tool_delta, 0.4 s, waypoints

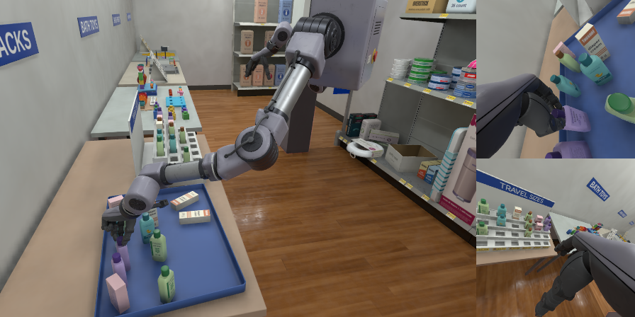R 104 274 1467, 0 100 0, -86 0 50, 96, tips 15 -12 123, 26 105 124, 5 106 125, -16 106 122, -40 102 103. L -336 625 698, -17 97 -18, 72 0 -70, 17, tips 15 -29 124, 22 -59 126, 5 -62 125, -11 -40 66, -27 -38 59. Base. Camera 742, 1 44 90, 100 -3 0

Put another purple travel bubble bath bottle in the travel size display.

R500500500 L498499489500500500483t501490498i500504498m500506498r500500497l500500497
